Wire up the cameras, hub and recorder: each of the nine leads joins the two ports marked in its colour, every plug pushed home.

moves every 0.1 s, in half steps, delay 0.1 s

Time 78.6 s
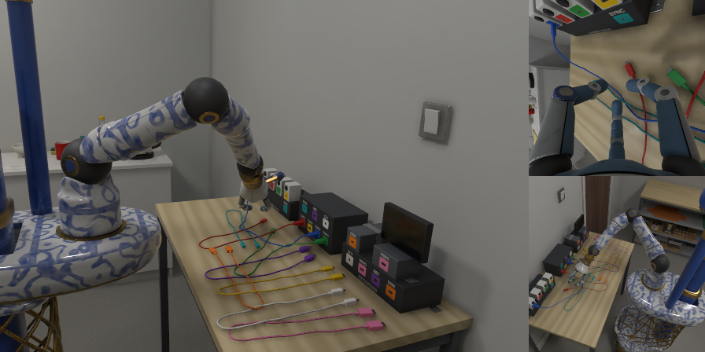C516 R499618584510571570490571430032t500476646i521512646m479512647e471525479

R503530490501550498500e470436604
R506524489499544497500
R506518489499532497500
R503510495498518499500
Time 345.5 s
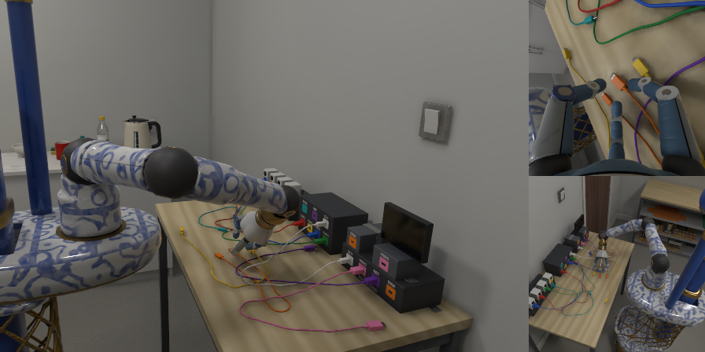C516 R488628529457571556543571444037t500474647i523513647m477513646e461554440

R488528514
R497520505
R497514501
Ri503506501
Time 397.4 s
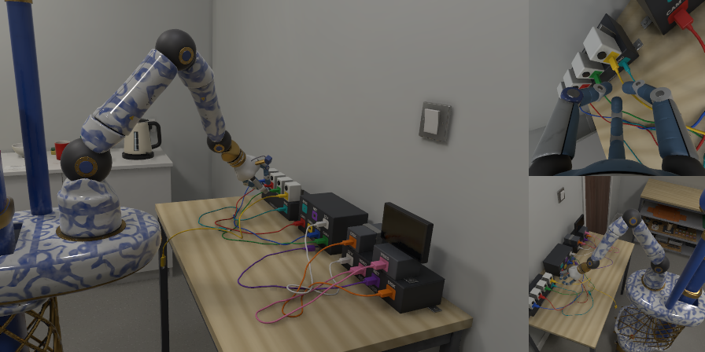C516 R501607595551569551451572451018t500484647i515509646m486508646e448500520

R429506450498418504500t500510495i487493493m512493493
R429502450500416504500t500500501i499499500m501500500
R431500450501416503500t500498502m498502502
R431500450501416503500
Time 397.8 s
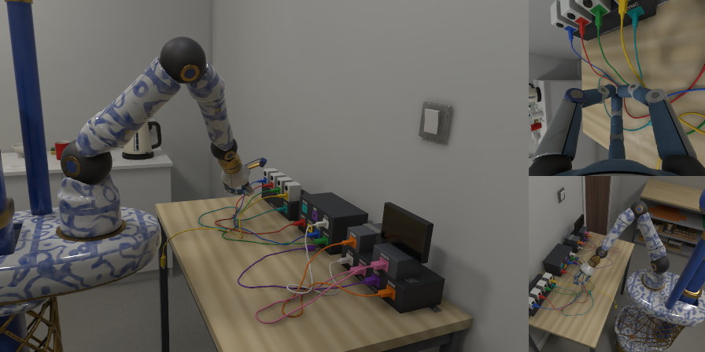C516 R485607584513570570488571431005t500489645i509505644m492505644e458505488

R433500451501418503500
R435500452501418503500t500499500
R432500453500416504500m499500500
R431498455500416504500
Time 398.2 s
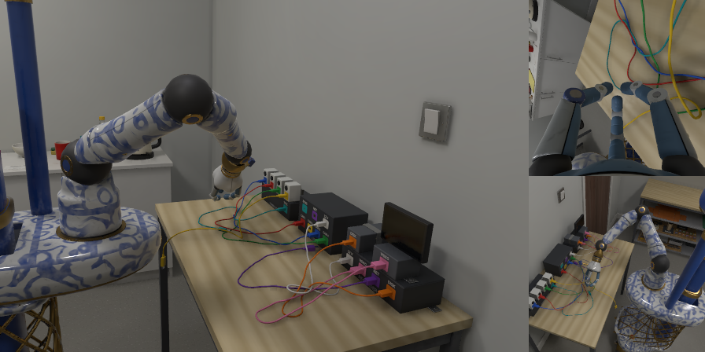C516 R469607573472571565530571436014t500485647i513507646m487508647e465523464

R432502458501418503500
R435508459499422502500e531540523
R442524465499430502500e533540533
R449540469499440502500e532540542
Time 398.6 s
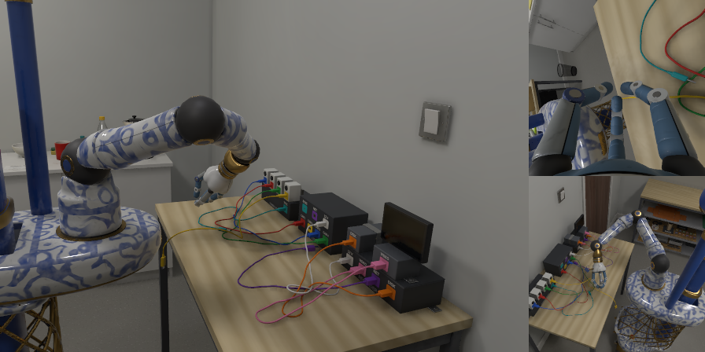C516 R454608563441571539560570462015t500485647i513507646m487508647e470533465

R455552474499448502500e531542541
R462556478499456502500
R474544484499470502500
R483530489498480499500
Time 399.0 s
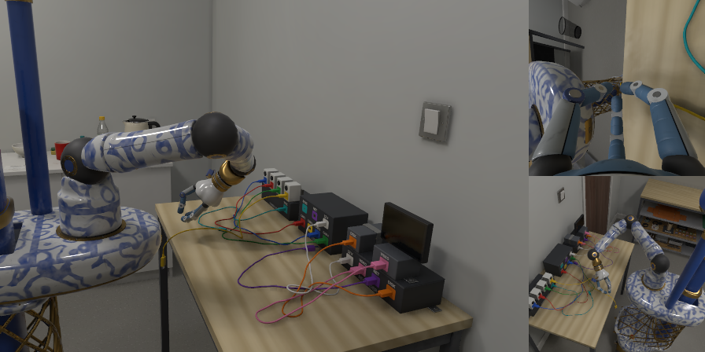C516 R445620557431570515569571486015t500485647i513507646m487508647e477542473

R491514495
hold
R500498500500500500500
hold
R502502501500498500500t500503500i498499500m503498500
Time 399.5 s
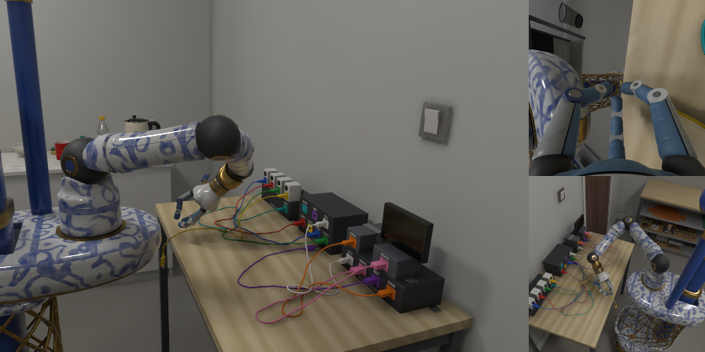C516 R443623556430571510570571490015t500485647i513507646m487508647e478544476

R504510502500494500500t500503499i497498499m504498499
R507520504500490500500t500505498i495497498m505497497
R511530506500488500500t500504500i497498500m503498500
R511536506500488500500t500504501i497499501m503498501e512532524
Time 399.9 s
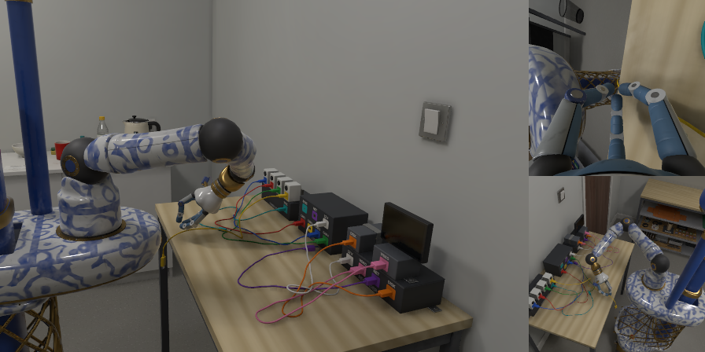C516 R444626556430571507570571494007t500488646i510505645m491505645e479546478

R507534504t500503501i498499501
R502528501t500505500i497498500m504498500
R500520500501498498500t500505500i496497500m505497500
R500516500t500505500i496497500m505497500
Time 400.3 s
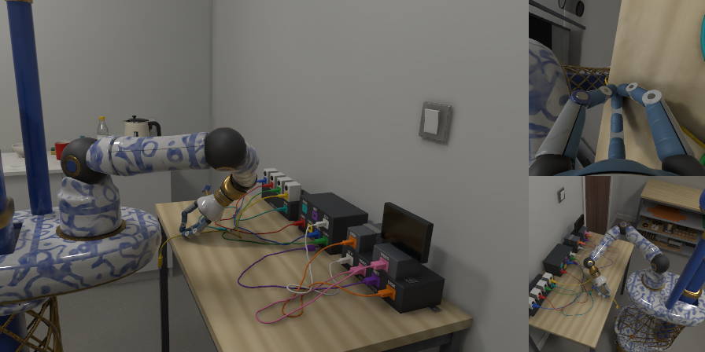C516 R445633557429571503570571497001t500492647i508505647m493504647e481551482

R502512501t500506499i495497499m506497499
R504506500500502500500t500508498i494497499m506497498
R512506499500506500500t500508498i493498499m506498499
R525506500498510499500t500508496i494498497m507498497
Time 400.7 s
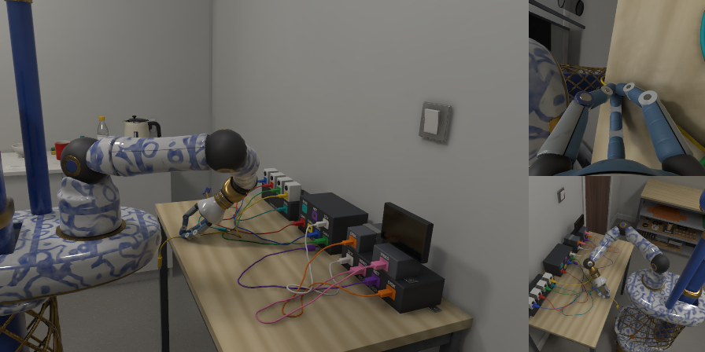C516 R446634557429570504570571497000t500492650i507501648m494501648e481552483

R538504497499514497500t500512494i491497495m511497495
R545504496501516498500t500513494i490498495m512497494e496506478
R547504488501514498500t500513494e496512473
R546504481498512499500e495506475
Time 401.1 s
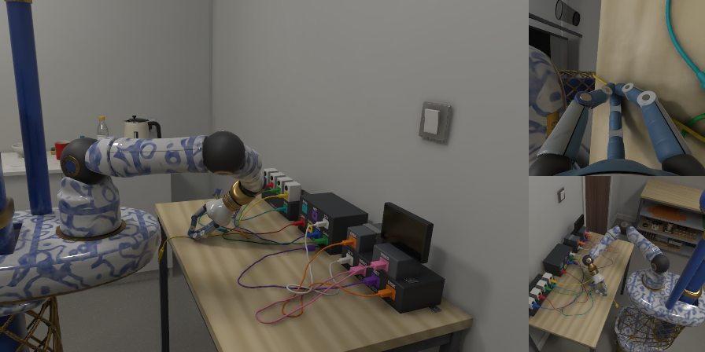C516 R453634556430570511570571490000t500491650i506501648m494500648e481553479

R546504477498512499500
R547504475501512498500
R545502474501512498500
R545502474498512499500
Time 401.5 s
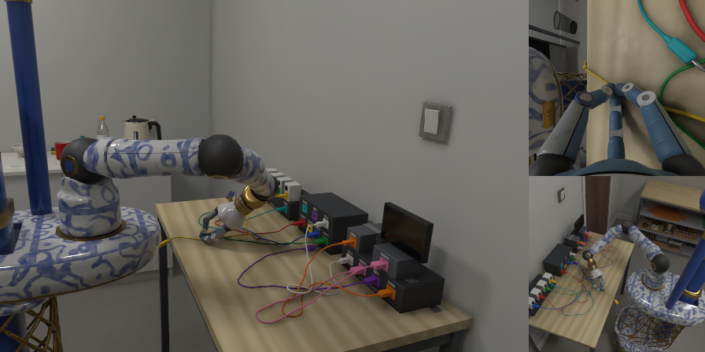C516 R464634551431570518568571483000t500491650i506501648m495501648e479554473

R544504476498512499500
R547504475499512497500
R545502474499512497500e493506478
R545502474500512500500i490497495
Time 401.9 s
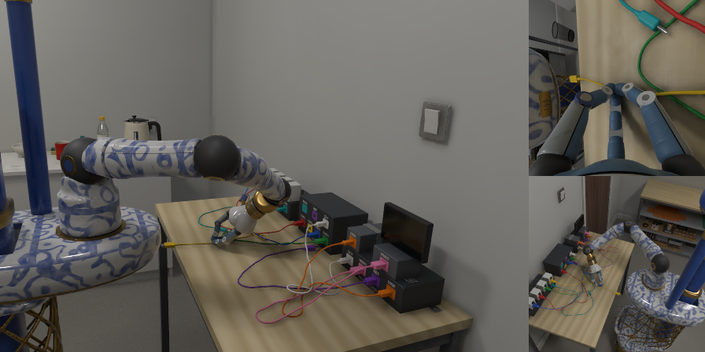C516 R472634547433570523567571478000t500491650i506501648m494500648e478554470

R547502475500512500500
R547502475499512497500
R544504476499512497500
R545504474498512499500
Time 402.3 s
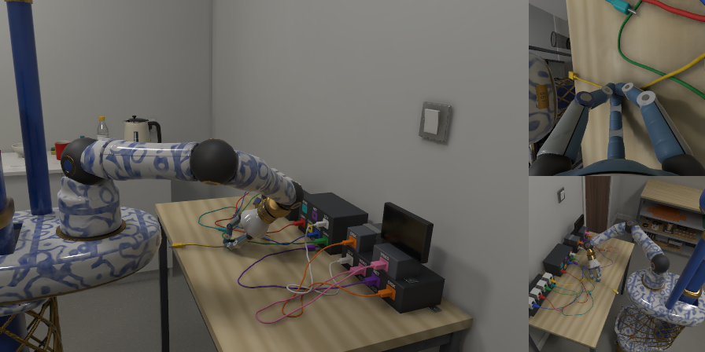C516 R482634542435570529565571472000t500491650i506501648m494501649e477555466

R544502476498510499500
R538502479501510498500
R525502486e499512493
R513502493498504499500
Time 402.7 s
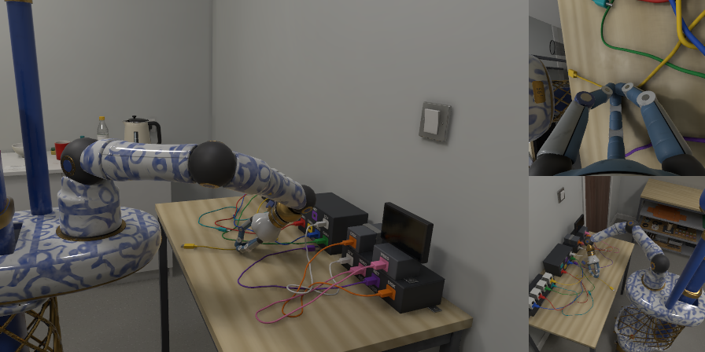C516 R490634537437570534562571468000t500491650i506501648m494501649e477556465

R506504497498502499500
hold
hold
R503502499
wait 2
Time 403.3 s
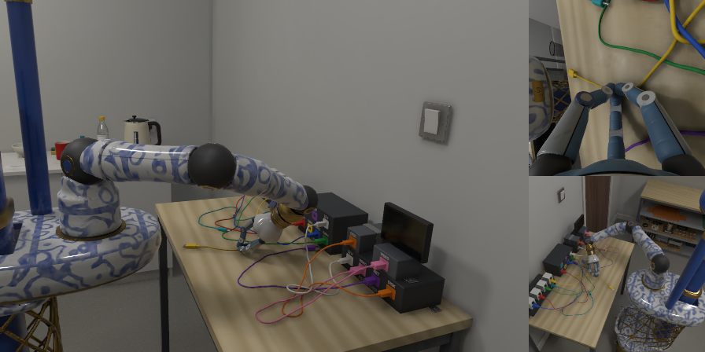C516 R491634537437570534562571467000t500491650i506501648m494501649e476557464

hold
hold
hold
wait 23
R511502497500498500500
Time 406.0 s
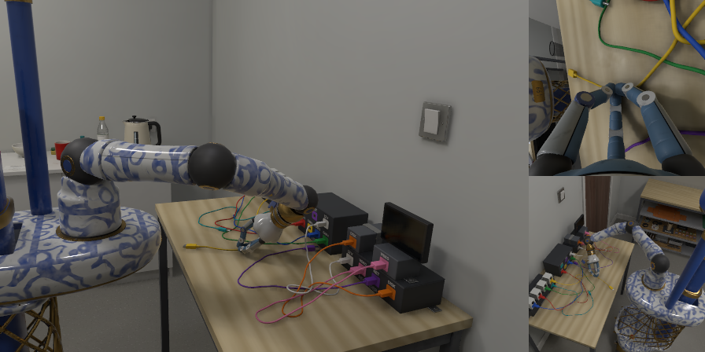C516 R491634537437570534562571467000t500491650i506501648m494501649e476557464

R519502494500496500500
R524502492498494499500
R527502492498494499500
R522496493
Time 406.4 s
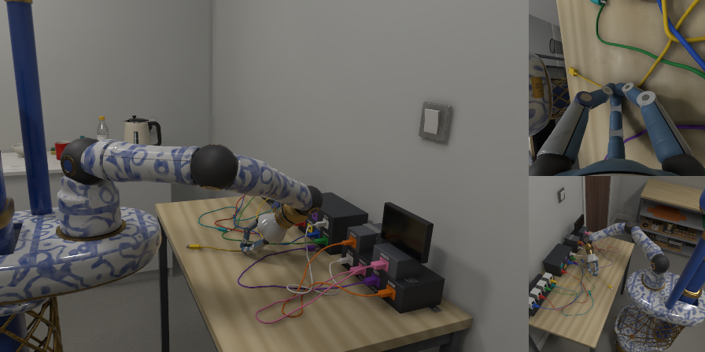C516 R494634536437570532563571469000t500491650i506501648m494501649e478558467

R509488496500498500500
R498478499501496498500m511495494
R488472501500494500500
R470468500500488500500t500507496i494497496m507497495
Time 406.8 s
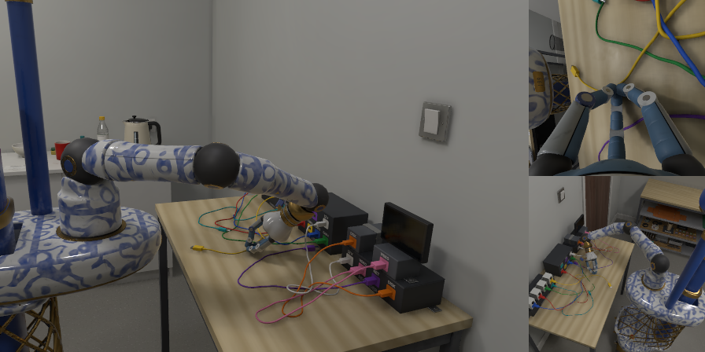C516 R496632535436571530564571471000t500493649i506503649m494503649e478557468

R453464503500480500500t500506497i495498497m505498497e493472492
R444460503500476500500t500498498i502502498m497502498e494472495
R445462501499476502500t500502498i498499498m501499498e493472496
R454470501499480502500t500497498i503502499m497502498
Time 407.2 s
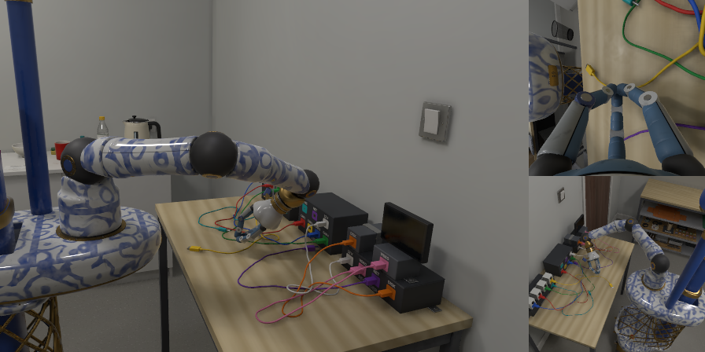C516 R487624535433571521568570479000t500492649i507504648m493504649e477550467

R468478501499486502500t500492499i507504500m493504499
R484488501t500486499i512507499m488507499
hold
R500500500t500492500
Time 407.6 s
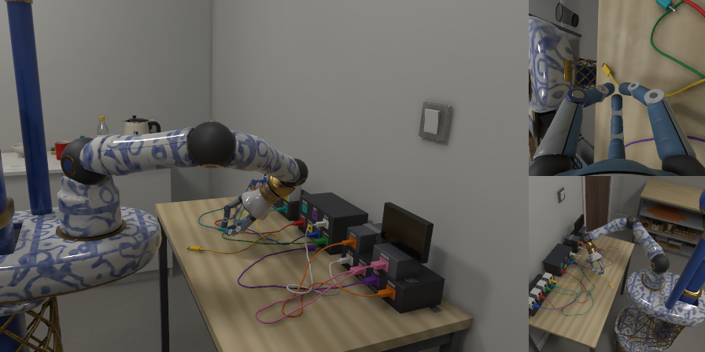C516 R480619535431571514570570486013t500485647i512507647m488507646e476546467

hold
R497500501
R488506498500502500500
R477512492500506500500t500498499i502502500m498501500
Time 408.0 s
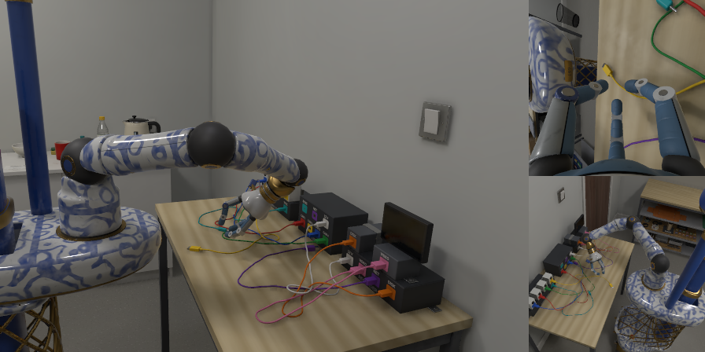C516 R480619535431571514569571486029t500477647i519511646m481511646e476546467

R464518488500510500500
R455522488500512500500t500499500
R461518489500510500500e484500467
R474512493500506500500e489508474
